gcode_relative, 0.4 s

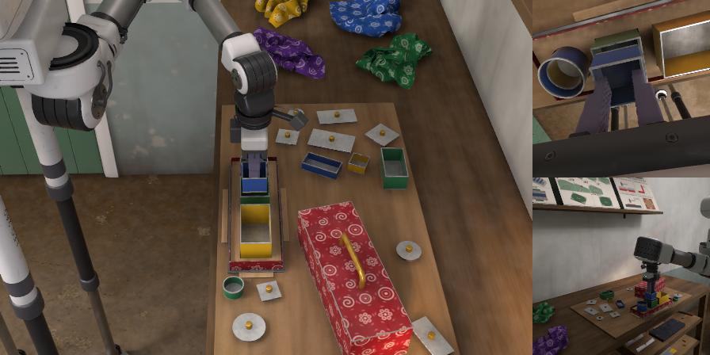R 554 33 123, -1 -1 -100, 0 -100 1, 24. Base. Camera 553 -949 1037, 2 72 -69, 100 -2 0

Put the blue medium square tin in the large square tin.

G91 G1 X0.1 Y0.2 Z-16.5 A0.0 B0.0 C0.0 S26.4
